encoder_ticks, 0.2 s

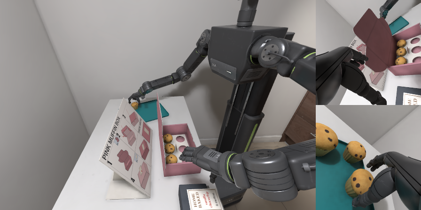R joints 12 32 -14 75 -3 -49 50, 550 -426 50, 11 -14 -98, 85 -50 17, 70, tips 13 -2 105, 20 81 105, 6 81 105, -8 34 55, -18 33 50. L joints 14 81 -26 95 132 -58 -78, 442 364 265, 10 -24 -97, -39 89 -26, 81, tips 13 10 103, 18 -89 104, 3 -90 105, -11 -90 102, -24 -88 86. Torso joints 814. Base. Camera 622 591 661, -22 -82 -54, -96 28 -4
2188,2411,1889,2902,2015,1495,2615,70,13,-2,105,20,81,105,6,81,105,-8,34,55,-18,33,50,2206,2971,1753,3126,3550,1390,1157,81,13,10,103,18,-89,104,3,-90,105,-11,-90,102,-24,-88,86,814,0,0,2048

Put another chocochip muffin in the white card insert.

2191,2401,1887,2878,2001,1515,2622,71,13,-2,105,20,81,105,5,81,105,-8,34,55,-18,33,49,2206,2971,1753,3126,3550,1390,1156,81,13,10,103,18,-89,104,3,-90,105,-11,-90,102,-24,-88,86,814,0,0,2048
